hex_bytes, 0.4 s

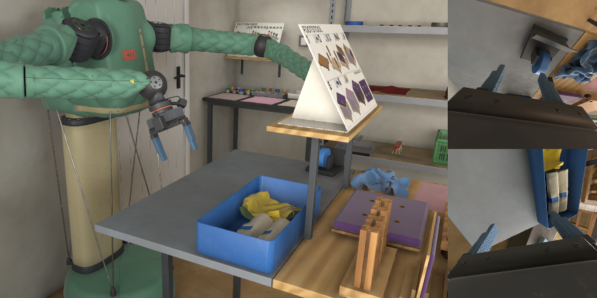R -128 373 1223, 38 90 -20, 80 -43 -43, 110. L 376 419 1731, -12 94 -32, 88 -4 -47, 70. Base. Camera 1385, 1 28 96, 100 -2 0

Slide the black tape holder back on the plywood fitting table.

8057FF7FC800800800010B1D9CC90F86A7917E15DD800800800
